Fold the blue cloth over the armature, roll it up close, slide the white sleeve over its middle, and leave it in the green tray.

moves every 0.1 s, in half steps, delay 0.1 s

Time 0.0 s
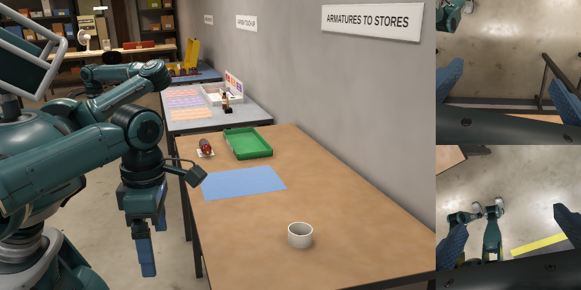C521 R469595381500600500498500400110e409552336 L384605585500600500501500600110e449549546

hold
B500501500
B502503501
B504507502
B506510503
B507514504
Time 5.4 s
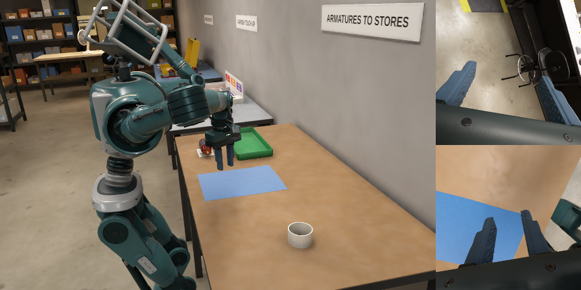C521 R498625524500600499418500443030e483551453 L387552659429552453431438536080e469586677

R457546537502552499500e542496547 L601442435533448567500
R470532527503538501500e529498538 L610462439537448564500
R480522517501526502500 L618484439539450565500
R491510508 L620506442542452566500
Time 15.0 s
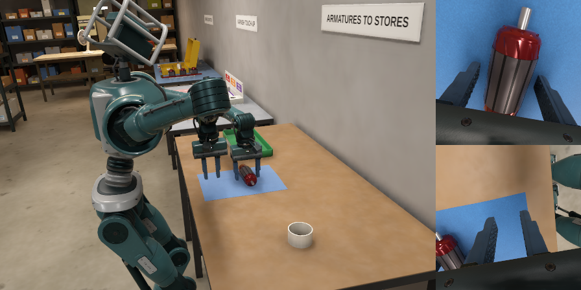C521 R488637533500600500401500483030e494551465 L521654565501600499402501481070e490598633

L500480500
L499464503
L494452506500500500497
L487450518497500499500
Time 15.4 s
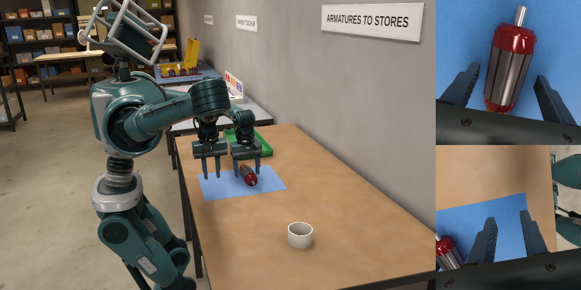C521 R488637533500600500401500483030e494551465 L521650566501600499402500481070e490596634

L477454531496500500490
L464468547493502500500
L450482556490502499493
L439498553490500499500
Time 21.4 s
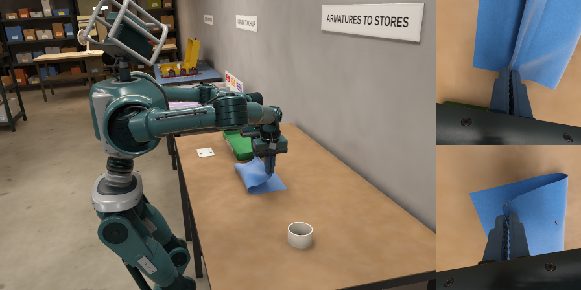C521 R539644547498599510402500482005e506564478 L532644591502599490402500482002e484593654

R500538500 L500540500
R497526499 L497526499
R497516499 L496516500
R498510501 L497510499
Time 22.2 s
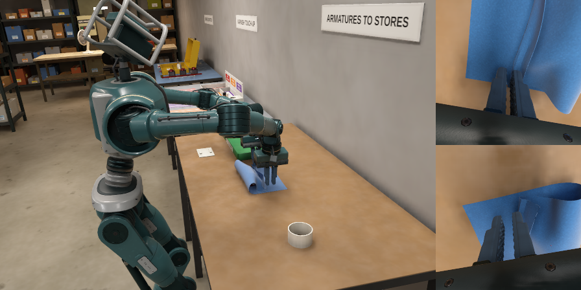C521 R539654547498599510402500482011e507570479 L533653591503599490402501482004e483598653

R508502502500500500511 L507502500500500500517
R509498503 L508498502
R509490503500500500504 L511492502500500500504
R510468501e497480499 L511472502
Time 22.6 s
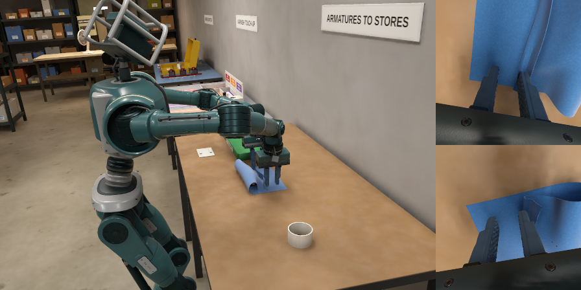C521 R541654547498599510402500482028e507571480 L534653591502599490402501482028e484598652

R511446498500502500500e494470494 L507452500
R509434487497508499500e490466488 L501438494501500497500
R509438470493520497509e487460487 L491438487504500495500
R512452440485540495500e481464474 L469454467511500488500
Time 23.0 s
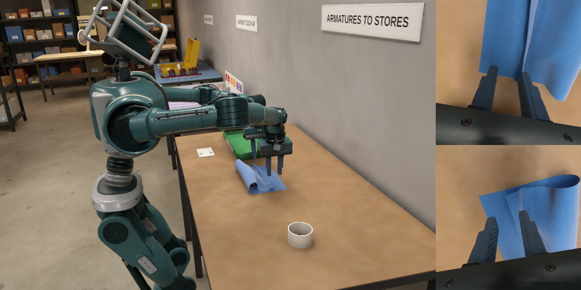C521 R543641544500600508401500490037e505563478 L535641590504600491402503482028e485592652

R512468411478558495507e478468469 L449478447516500480500
R511480395475568495500 L439494435516498478500
R513482394476572492507 L436498430514498477496
R509486404479578485500 L436502427509500477500
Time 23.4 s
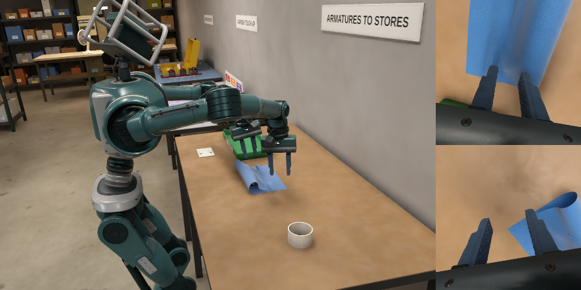C521 R546636526503600492405506530048e502558473 L524638578518598502403518482028e487590648

R507492415482582479507e482500469 L439506427505500478500
R508496424484584475500 L451506441504500483500
R507498426487586473508 L466504458501500487500
R505498426486588471500e485514474 L483502478
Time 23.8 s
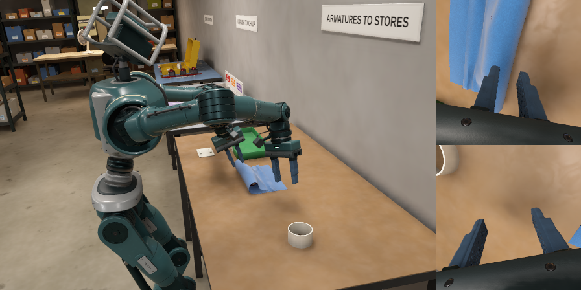C521 R547634507509597476442525577062e497557466 L513639564532594506407533484024e491590636

R503498427486586471507e491528475
R505500430488584470500
R504500436489584464508
R500504445490582459500
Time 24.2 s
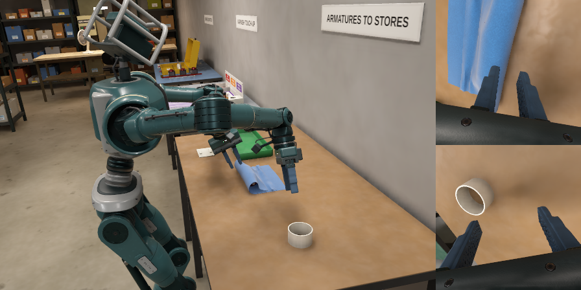C521 R548633492510591460507539592077e495560461 L511639563534594506408534484024e491590634

R500508452491578453507
R501508454491576449500
R501508457490574447508e498504497
R497508459490576447500
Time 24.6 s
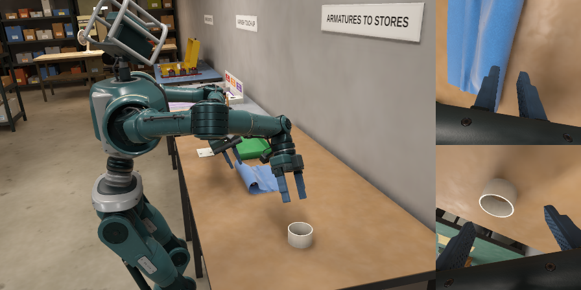C521 R548635481514584447568530566092e493563458 L511639563534594506408534484024e491590634

R497508462491572449504
R497508466493560459500 L500500500
R498504475495544470500
R500502488496522483500
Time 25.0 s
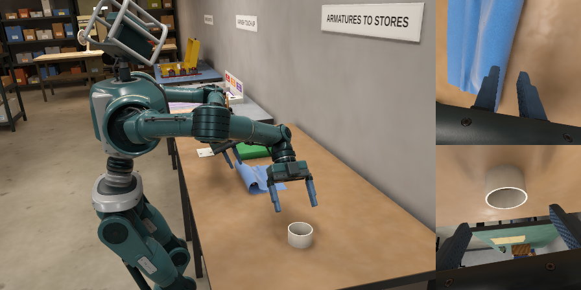C521 R548637473512575436597504524100e493565458 L511639563534594506408534484024e491590634

hold
R500500500500500500500
hold
R500500500 L497502499
R501508497 L491516501
R501516494 L486532500500498500500
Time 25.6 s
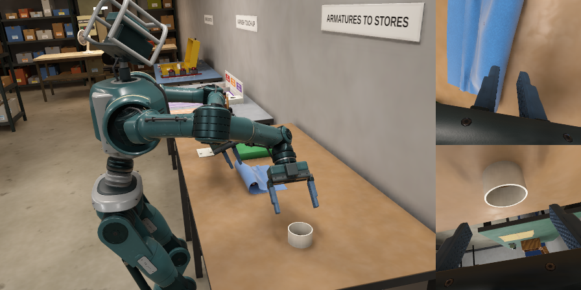C521 R548637472512574434598500518100e494566458 L511640563534594506408534484024e491591634

R501524490 L491544501
R501532487 L502544503
R502538484e497526492 L520526506
R502538484e497526492 L538504507
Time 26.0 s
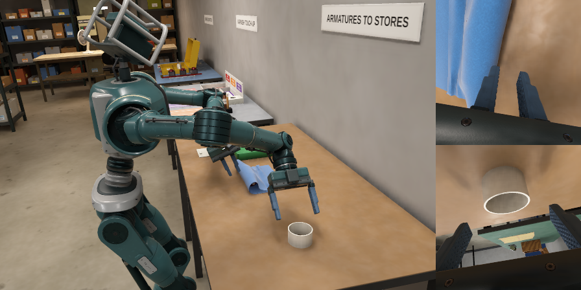C521 R548643470512574434598500518100e494569458 L510649563534594506408534483024e490595634

R502536484 L546492509
R503534486 L550490511
R504532488 L550492511
R502526489e502520499 L548492507500500500497
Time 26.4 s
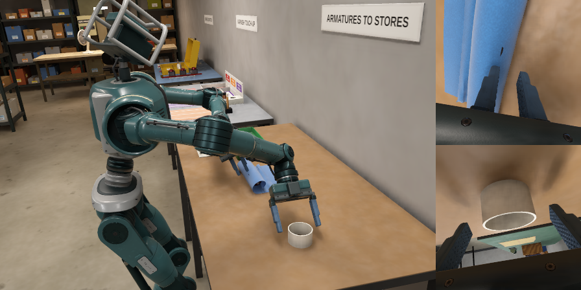C521 R548650467512574434598500518100e494573457 L519647565534594506408534483024e491593635

R500518493e496520493 L548494507
R501512494500502500490e498516497 L550496508
L550496508
R503502501500500500480 L549494509
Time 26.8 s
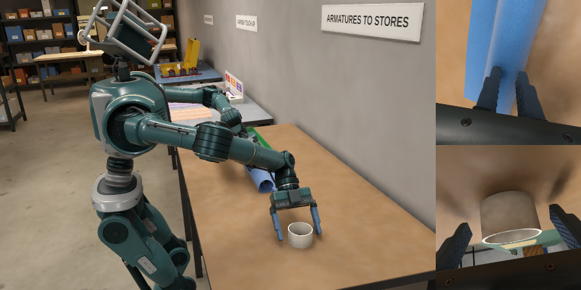C521 R549654465511574434599500517100e494577457 L530645567534594506408535483021e491590634

L549494509
R498500501500500500470 L548494507
L548498507
R500500500500500500475 L549502509
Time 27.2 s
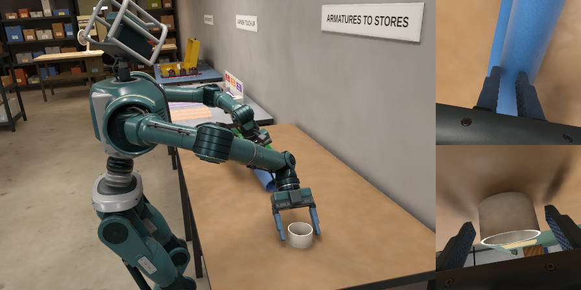C521 R549654465512574434598500517085e494577457 L539643569534594506408534483021e492589633

L549508509
L545512507
L529500505
L506486501
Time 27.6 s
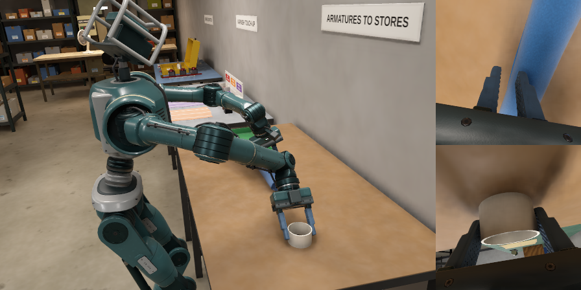C521 R548654465512574434598500517065e494577457 L550643570534594506408534483020e492588630

L469478492
L435482484
L430492483
L445498488
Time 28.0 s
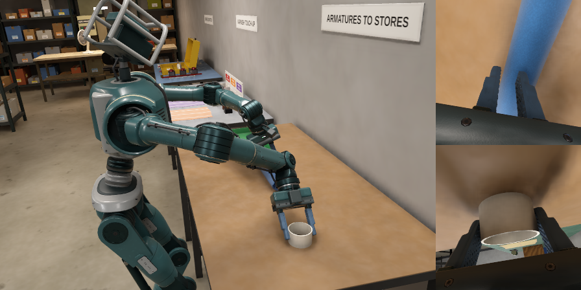C521 R549654465512574434598500517065e494577457 L542639568534594506408535483021e492587633

L468502494
L489502498
hold
hold
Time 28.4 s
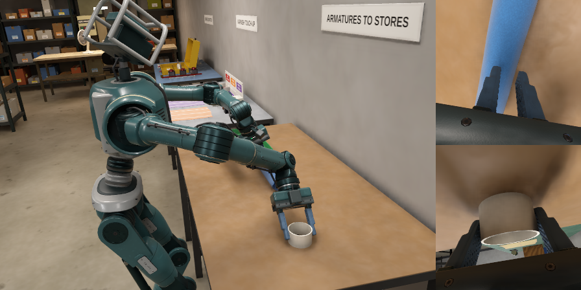C521 R549654465512574434598500517065e494577457 L536639567534594506408535483021e492587634

hold
R500494500503500501500 L486512497
R500484500506500501500 L472524497500502500500
R501468502510498501500 L468538499
R502458506516500502500 L478544500
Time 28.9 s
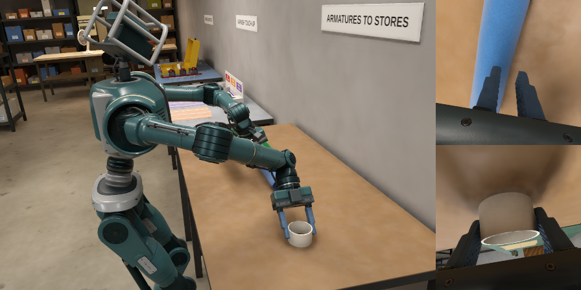C521 R549652465511576436598500518065e492575455 L533643567534594506408535484021e491590634

R504452517519500504500 L504534502
R508450531525500505500 L525516505
R515456552530500507500 L540498507
R519462566535500506500 L545490507
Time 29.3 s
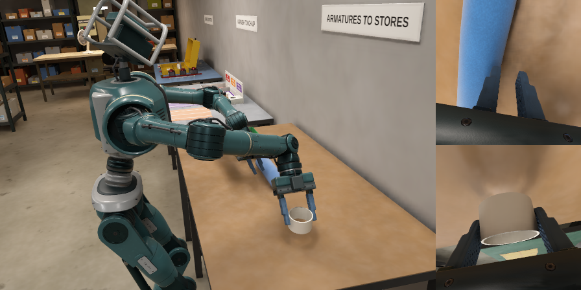C521 R550641470509586450598500518065e490571453 L534649568534594506408534483021e491591634

R521472574537500505500 L546490509
R521478577538500507500 L545492507
R519486571538500507500 L545496507
R519492566538500507500 L548498507
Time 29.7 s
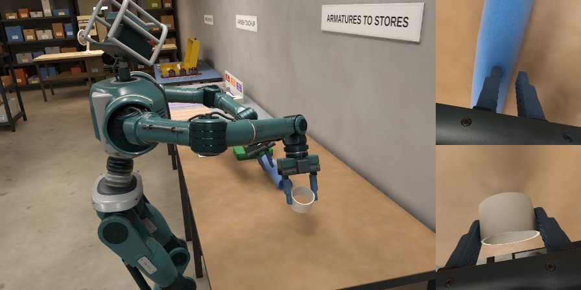C521 R554635487504597475598500517065e493571456 L544646569534594506408535483021e492590632

R517496563539500508500 L548498507
R517496563539498508500e510506512 L545498507
R517496560539500506500e509506511 L545496507
R517498560539500506500 L546494509
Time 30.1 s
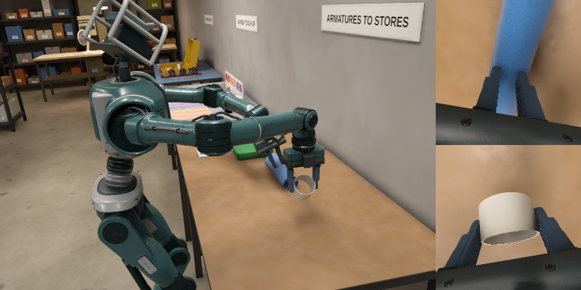C521 R558634499499600500598501518065e495572458 L553645571534594506408535483021e492589629

R517502560538500507500 L548498507
R517506563538500507500 L548500507
R517506563539500506500 L543498508
R517506560538500507500 L534494509499502503500
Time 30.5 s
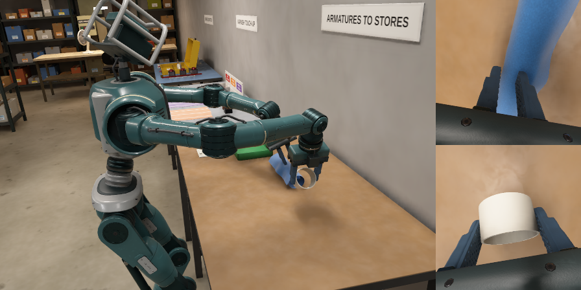C521 R562635514494595532598500517065e498577463 L564642573534594506408534483021e493587621

R516506551532500506500 L516486514494502506500
R512504545528500503500 L499478520490502511497
R507502533521500503500 L484482534484502520500
R504502521514500503500 L475492542480502525500
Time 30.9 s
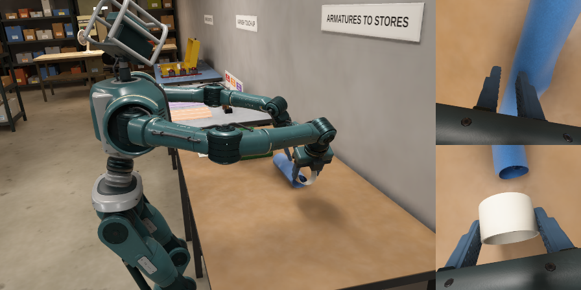C521 R565636524491585551598500517065e501582466 L567640576529596502406529483018e493586622

R502502511 L471498547477502527500
R502500503 L472496542478504526496
L477496534482502521500
L482498524486502516500
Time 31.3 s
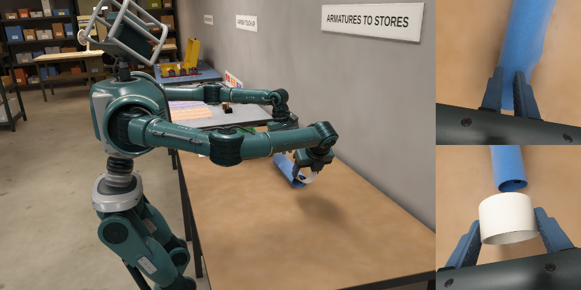C521 R565636527490582556598500517065e501583467 L561638585511598486402508482014e492587633

L490498511
hold
L500500500500500500500
hold
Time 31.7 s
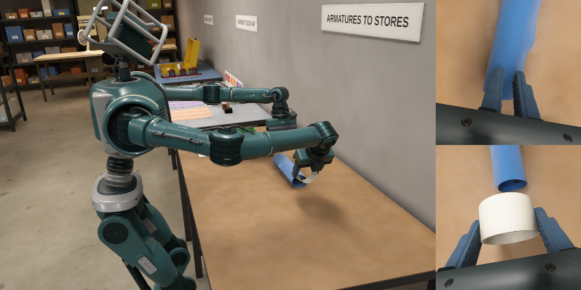C521 R565636527490582556598500517065e501583467 L558638588504598479401500483014e491588636

hold
hold
R499502503503500501500 L502510499
R500506504506500501500 L502520499
R502512506510500501500 L502528499500502500500
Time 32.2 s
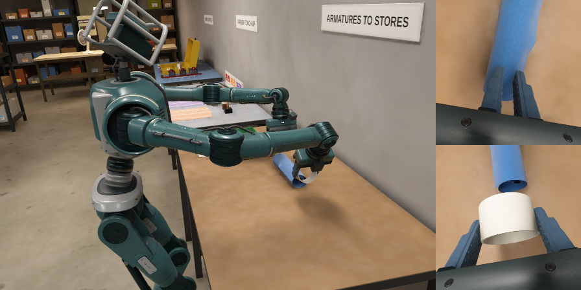C521 R565636527490581557598500517065e501583467 L559639588504598479401500483014e491589636

R501518509513502501500 L503532501
R500522512517502504500 L503532501
R500524512519500504500 L500526500
R502522511518500503500 L499520503
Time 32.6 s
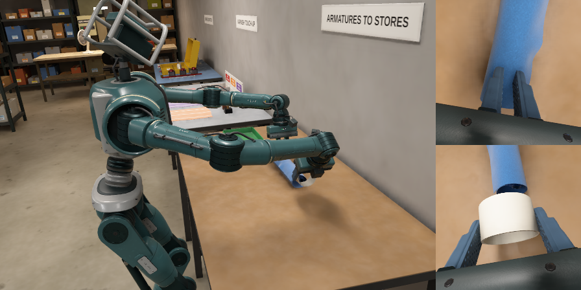C521 R565640529489575566599500517065e501587468 L559646588504598479401500484014e491592634

R502518511516502502500 L498516508
R503514508510502501500 L498518508501500502500
R502510506507500500500 L500516507
L499512503
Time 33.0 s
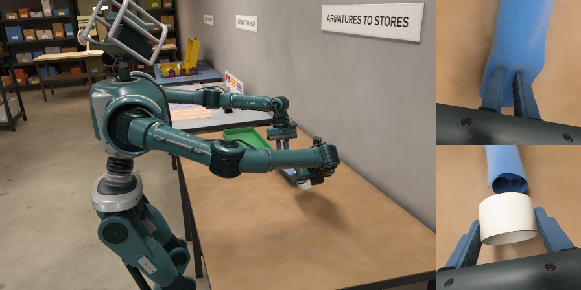C521 R566644531488568573599500516065e501592469 L559648589504598479401501484014e491593635

hold
hold
hold
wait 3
R499502503496506500500
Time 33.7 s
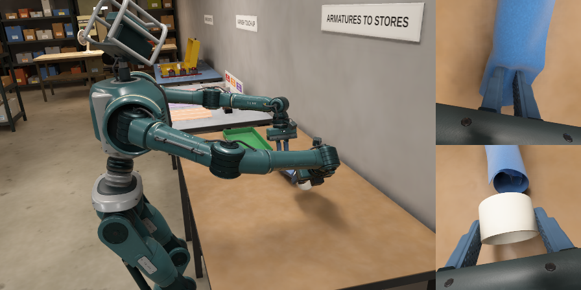C521 R566644531488567573599500516065e501593470 L559648590504598479401501484014e491593635

R497504507492514498500
R494504513490524495500
R491506515488530496500
R491506515485532495500
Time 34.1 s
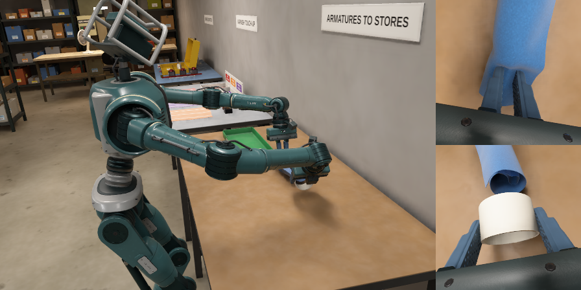C521 R564645533499572570600498503065e499591465 L559648590504598479401501484014e491593635

R492506517485532495500
R492506517487532494500
R491506515488530496500
R492504517491520497500
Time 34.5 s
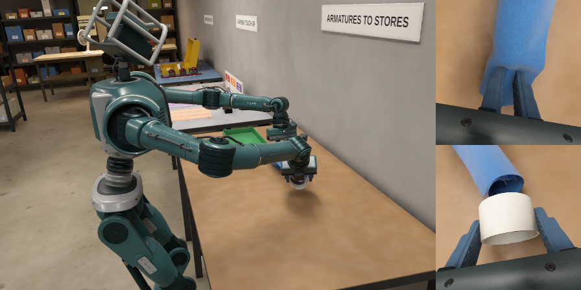C521 R562646537518578560598493480065e495587459 L559648590504598479401501484014e491593635

R495504522494512499500e506480506
R498506523
R501506521500500500500
R507504515500496500500
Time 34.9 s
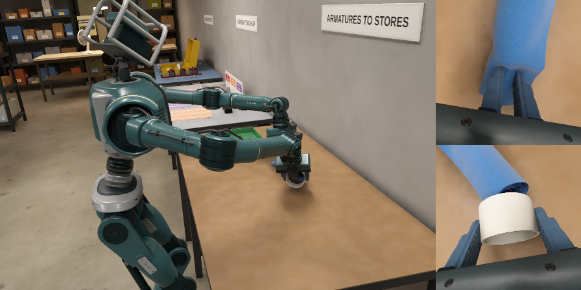C521 R561647541523580556596491473065e496583460 L559648590504598479401501484014e491593635

R511502510501494502500
R514502507501492502500
R517502504499492503500
R517502504499490503500
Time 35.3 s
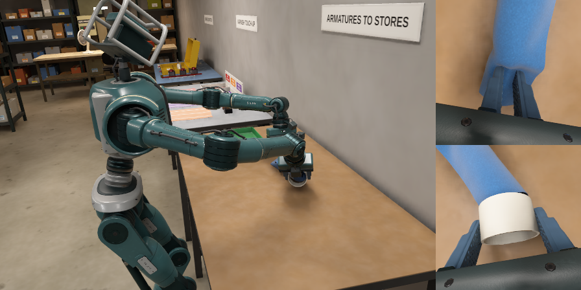C521 R564647543520580557597492477065e498584463 L559648590504598480401501484014e491593635

R513504506501486502500
R510504508502478503500
R506502510502470506500
R504502514500466507500
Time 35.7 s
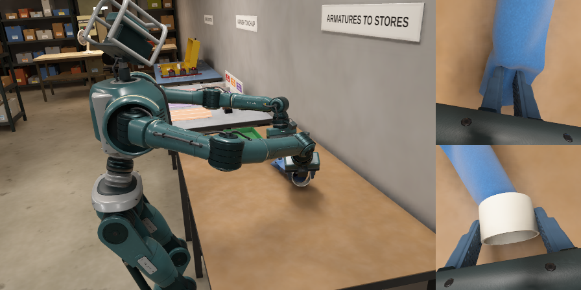C521 R566648545507580560600496494065e502588469 L559648590504598480401501484014e491593635

R503502515502466506500
R501504513502472506500
R499504510500480504500
hold
